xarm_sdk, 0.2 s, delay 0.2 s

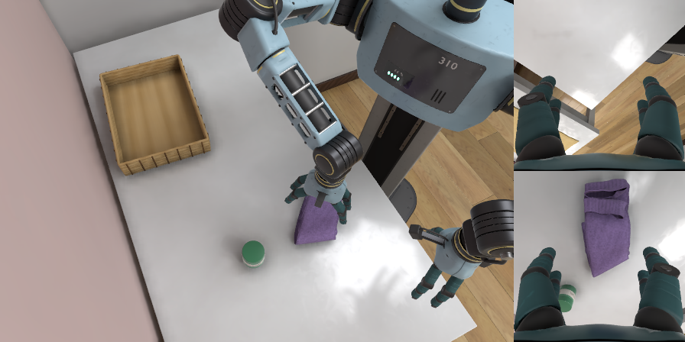R 405 -25 97, 0 -1 -100, -29 96 -1, 112, tips 19 -66 131, 19 66 131, -19 66 131, -19 -66 131. L 401 235 158, 0 -1 -100, -97 -26 0, 112, tips 19 66 132, 19 -66 131, -19 -66 131, -19 66 131. Base. Camera 764 81 886, -37 -30 -88, -63 78 0
right.set_servo_cartesian([404.9, -25.4, 97.0, -179.3, -0.3, -163.3])
right.set_gripper_position(850)
right.move_thumb(19.0, -66.0, 131.3)
right.move_index(18.6, 66.2, 131.3)
right.move_middle(-18.6, 66.0, 131.0)
right.move_ring(-18.6, -66.0, 131.1)
left.set_servo_cartesian([401.5, 235.4, 158.0, 179.8, -0.7, -74.9])
left.set_gripper_position(850)
left.move_thumb(18.9, 66.0, 131.5)
left.move_index(18.6, -66.0, 131.1)
left.move_middle(-18.6, -65.9, 131.3)
left.move_ring(-18.6, 65.8, 131.0)
base.move(0.0, 0.0, 0.0)

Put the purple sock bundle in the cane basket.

right.set_servo_cartesian([403.6, -18.7, 95.4, -179.9, -0.1, -165.1])
right.move_thumb(19.0, -65.9, 131.3)
right.move_index(18.6, 65.6, 130.7)
right.move_middle(-18.6, 65.6, 130.6)
right.move_ring(-18.6, -65.7, 130.6)
left.set_servo_cartesian([404.4, 242.6, 160.0, 180.0, -0.1, -74.8])
left.move_thumb(18.9, 66.0, 131.6)
left.move_index(18.6, -65.9, 131.2)
left.move_middle(-18.6, -65.8, 131.4)
left.move_ring(-18.6, 65.6, 131.4)
base.move(0.2, -0.1, 0.0)
